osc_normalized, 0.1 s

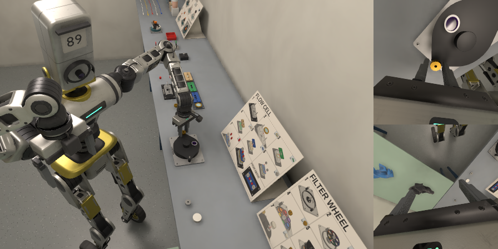R 327 -236 1313, 0 0 -100, 0 100 0, 110. L 262 369 902, 0 0 -100, -20 -98 0, 34. Base. Camera 769 -427 1833, -38 62 -68, 84 55 3

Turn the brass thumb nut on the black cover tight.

[0.000, 0.000, 0.000, 0.000, 0.000, 0.000, -1.00, 0.000, 0.000, 0.000, 0.000, 0.000, 0.318, 0.39, 0.000, 0.000, 0.000]
